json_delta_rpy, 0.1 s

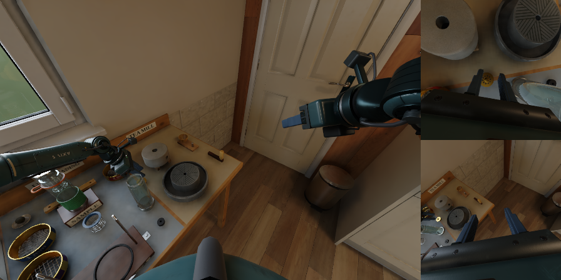R 444 -225 1207, 73 14 -67, 19 -98 0, 59. L 550 304 884, 20 -38 -90, -87 -49 1, 34. Base. Head 0 39. Camera 115 0 1415, 78 0 -63, 0 -100 0

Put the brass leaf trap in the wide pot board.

{"left": {"position": {"x": 0.7, "y": 0.4, "z": -0.5}}}
